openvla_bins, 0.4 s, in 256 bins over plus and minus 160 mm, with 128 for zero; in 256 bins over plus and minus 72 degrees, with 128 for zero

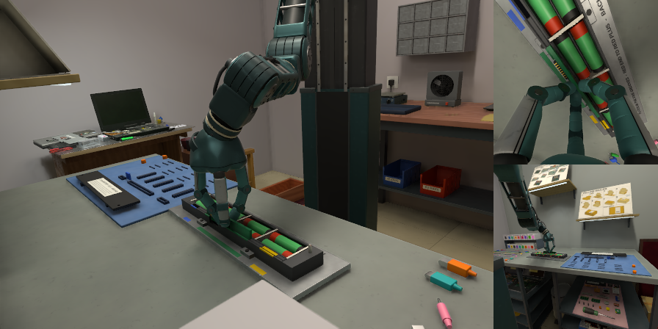R -39 92 611, 8 95 29, 90 6 -44, 3, tips 0 -8 151, 12 7 153, -7 4 152. Base. Camera 1161, -8 -95 -29

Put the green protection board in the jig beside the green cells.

128 128 128 128 128 128 31 128 119 130 136 132 131 118 133 131 128 128 128
